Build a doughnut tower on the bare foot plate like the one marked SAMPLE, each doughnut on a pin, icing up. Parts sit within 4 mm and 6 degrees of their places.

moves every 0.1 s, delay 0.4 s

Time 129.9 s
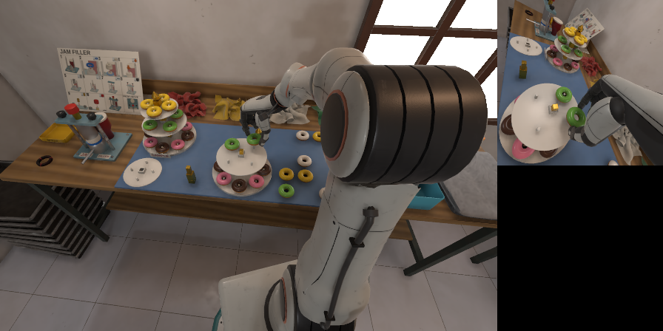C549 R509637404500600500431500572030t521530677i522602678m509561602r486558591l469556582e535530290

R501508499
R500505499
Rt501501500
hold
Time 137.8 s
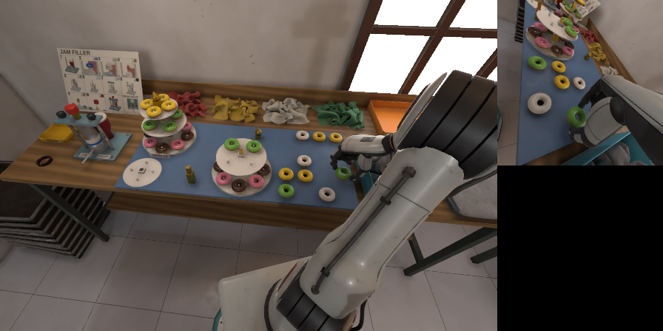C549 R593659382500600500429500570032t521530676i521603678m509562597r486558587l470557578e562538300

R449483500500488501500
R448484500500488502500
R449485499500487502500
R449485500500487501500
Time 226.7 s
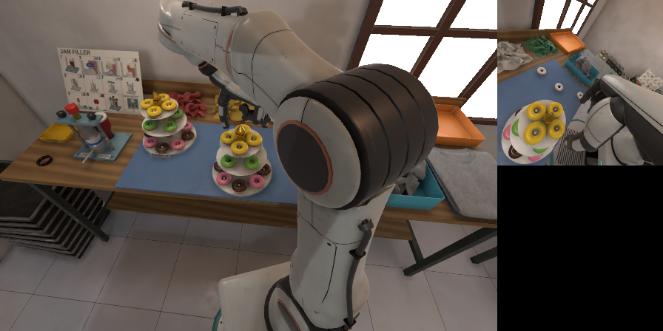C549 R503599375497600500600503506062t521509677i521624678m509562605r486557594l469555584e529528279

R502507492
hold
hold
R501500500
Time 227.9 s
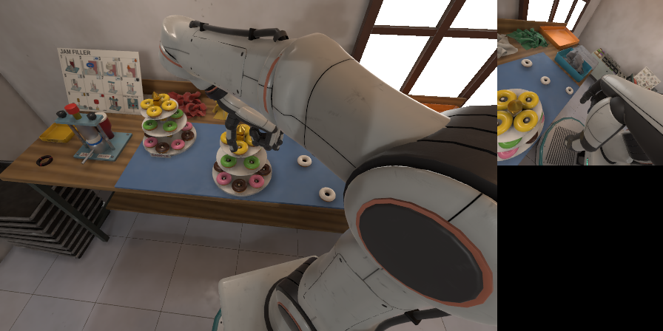C549 R508602358498600499600502506062t521509677i521624678m509562605r486557594l469555584e536527268

hold
hold
hold
hold
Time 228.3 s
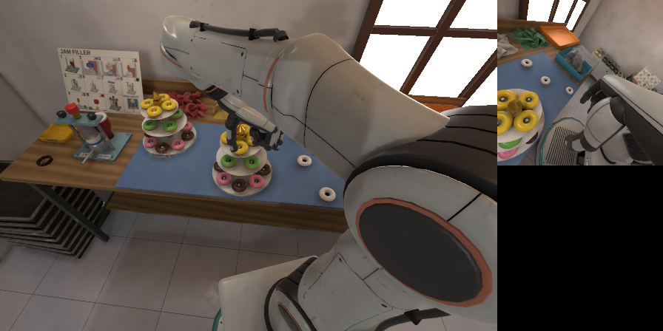C549 R508602358498600499600502506062t521509677i521624678m509562605r486557594l469555584e536527268

done
